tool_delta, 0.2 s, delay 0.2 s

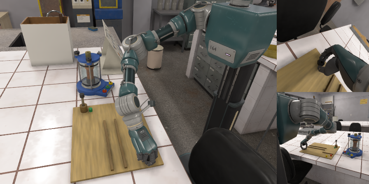R 57 618 485, 0 100 1, 62 1 -78, 22, tips 15 25 124, 24 63 125, 6 61 125, -9 40 60, -21 39 54. Base. Camera 644, 2 55 84, 100 -4 0

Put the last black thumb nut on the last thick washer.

R509460462501500520485t501513497i499492498m500494498r500501497l500501498 B500500500
